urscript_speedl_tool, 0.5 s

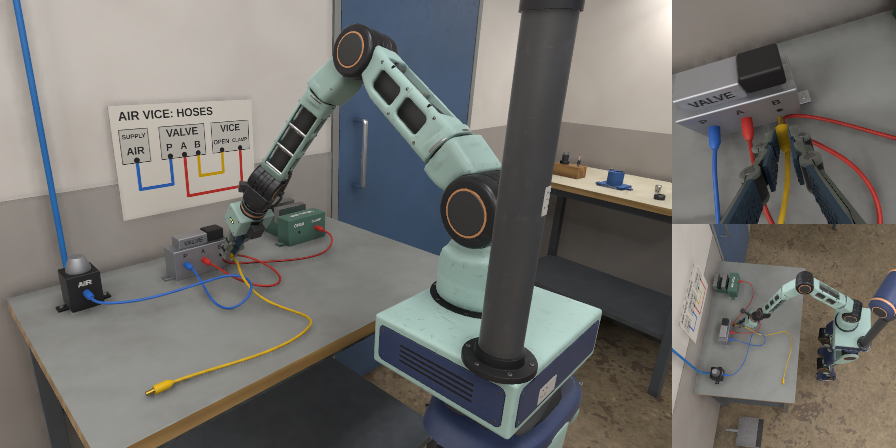R -269 469 1143, -43 78 46, 73 0 68, 15. Base. Camera 540, 0 32 95, 100 -1 0

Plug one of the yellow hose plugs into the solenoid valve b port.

speedl(in_tool([-0.015, 0.000, 0.020, 0.00, 0.00, 0.00]), a=5)
rq_move(255)
set_base([0.000, 0.000, 0.000])
